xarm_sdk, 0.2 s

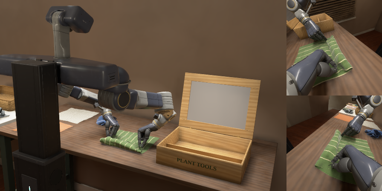R 515 -113 846, -44 0 -90, 0 100 0, 0, tips 11 43 124, 16 55 126, 6 45 63, -10 43 56, -22 42 51. L 514 106 845, -44 0 -90, 0 100 -1, 0, tips 11 -43 124, 16 -55 126, 6 -45 63, -10 -43 56, -22 -42 51. Base. Camera -863 -817 1538, 86 44 -25, 46 -89 2
right.set_servo_cartesian([514.7, -112.6, 845.7, 179.9, -26.2, 179.9])
right.set_gripper_position(0)
right.move_thumb(10.8, 43.4, 124.1)
right.move_index(16.0, 54.6, 126.4)
right.move_middle(6.3, 44.7, 62.7)
right.move_ring(-10.4, 43.2, 56.1)
right.move_little(-21.9, 41.7, 51.0)
left.set_servo_cartesian([514.4, 106.1, 845.0, -179.7, -26.0, 179.9])
left.set_gripper_position(0)
left.move_thumb(10.8, -42.8, 124.3)
left.move_index(16.0, -54.8, 126.4)
left.move_middle(6.4, -44.6, 62.9)
left.move_ring(-10.0, -43.3, 56.0)
left.move_little(-21.8, -41.7, 50.9)
base.move(0.0, 0.0, 0.0)

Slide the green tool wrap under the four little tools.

right.set_servo_cartesian([516.9, -113.2, 839.0, 180.2, -24.2, 179.8])
right.move_thumb(17.0, 60.6, 117.8)
right.move_index(20.2, 33.4, 118.0)
right.move_middle(6.3, 44.5, 63.3)
right.move_ring(-10.5, 43.5, 55.8)
right.move_little(-21.2, 40.9, 51.6)
left.set_servo_cartesian([517.5, 106.9, 839.0, -180.0, -24.1, 180.0])
left.move_thumb(16.7, -61.2, 117.2)
left.move_index(19.9, -34.0, 118.2)
left.move_middle(6.4, -44.1, 63.3)
left.move_ring(-10.1, -43.6, 55.8)
left.move_little(-21.2, -41.0, 51.2)
